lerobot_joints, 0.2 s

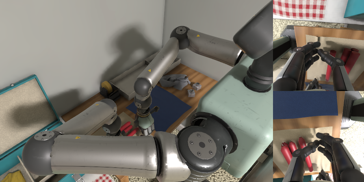R joints 94 -3 -111 99 -68 2 12, 393 76 41, -3 -1 -100, -100 1 3, 0, tips 0 -6 144, 23 3 146, 0 8 148, -23 3 146. L joints 101 50 -123 125 -66 -6 -20, 393 249 41, -4 0 -100, 100 -1 -4, 0, tips 0 6 145, 23 -4 146, 0 -8 148, -23 -3 147. Torso joints 709. Base. Camera -5 495 886, 53 -50 -69, -70 -71 -3
{"right_j1.pos": 93.8, "right_j2.pos": -3.2, "right_j3.pos": -110.9, "right_j4.pos": 98.6, "right_j5.pos": -68.4, "right_j6.pos": 2.4, "right_j7.pos": 12.1, "right_grip.pos": 0, "right_thumb_x.pos": 0.0, "right_thumb_y.pos": -5.6, "right_thumb_z.pos": 143.7, "right_index_x.pos": 23.0, "right_index_y.pos": 2.6, "right_index_z.pos": 146.4, "right_middle_x.pos": 0.0, "right_middle_y.pos": 8.2, "right_middle_z.pos": 148.0, "right_ring_x.pos": -23.0, "right_ring_y.pos": 2.6, "right_ring_z.pos": 146.0, "left_j1.pos": 100.7, "left_j2.pos": 50.5, "left_j3.pos": -123.0, "left_j4.pos": 124.8, "left_j5.pos": -66.2, "left_j6.pos": -6.2, "left_j7.pos": -19.8, "left_grip.pos": 0, "left_thumb_x.pos": 0.0, "left_thumb_y.pos": 5.9, "left_thumb_z.pos": 144.9, "left_index_x.pos": 23.0, "left_index_y.pos": -3.7, "left_index_z.pos": 146.3, "left_middle_x.pos": 0.0, "left_middle_y.pos": -8.1, "left_middle_z.pos": 148.3, "left_ring_x.pos": -23.0, "left_ring_y.pos": -3.4, "left_ring_z.pos": 146.7, "t1.pos": 708.8, "forward.pos": 0.0, "left.pos": 0.0, "turn_left.pos": 0.0}

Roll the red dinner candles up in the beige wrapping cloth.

{"right_j1.pos": 93.7, "right_j2.pos": -3.2, "right_j3.pos": -111.0, "right_j4.pos": 98.6, "right_j5.pos": -68.4, "right_j6.pos": 2.4, "right_j7.pos": 12.1, "right_grip.pos": 0, "right_thumb_x.pos": 0.0, "right_thumb_y.pos": -4.6, "right_thumb_z.pos": 142.7, "right_index_x.pos": 23.0, "right_index_y.pos": 2.3, "right_index_z.pos": 146.3, "right_middle_x.pos": 0.0, "right_middle_y.pos": 3.4, "right_middle_z.pos": 146.1, "right_ring_x.pos": -23.0, "right_ring_y.pos": 2.9, "right_ring_z.pos": 146.2, "left_j1.pos": 100.6, "left_j2.pos": 50.5, "left_j3.pos": -123.0, "left_j4.pos": 124.8, "left_j5.pos": -66.2, "left_j6.pos": -6.2, "left_j7.pos": -19.8, "left_grip.pos": 0, "left_thumb_x.pos": 0.0, "left_thumb_y.pos": 4.7, "left_thumb_z.pos": 143.3, "left_index_x.pos": 23.0, "left_index_y.pos": -2.6, "left_index_z.pos": 146.3, "left_middle_x.pos": 0.0, "left_middle_y.pos": -4.2, "left_middle_z.pos": 146.1, "left_ring_x.pos": -23.0, "left_ring_y.pos": -2.8, "left_ring_z.pos": 145.7, "t1.pos": 708.8, "forward.pos": 0.1, "left.pos": 0.0, "turn_left.pos": 0.0}
